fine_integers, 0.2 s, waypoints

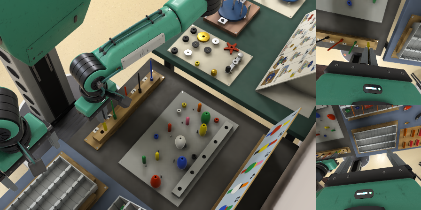R 452 -344 1062, 0 0 -100, 0 -100 0, 110. L 402 -111 887, 0 0 -100, 0 -100 0, 4. Base. Camera 858 -423 1797, -33 41 -85, 79 61 -2
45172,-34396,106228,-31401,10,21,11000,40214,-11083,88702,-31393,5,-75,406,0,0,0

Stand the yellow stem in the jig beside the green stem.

45155,-34368,106310,-31423,4,21,11000,38834,-11428,88668,-31414,-8,-12,6,-14,0,0
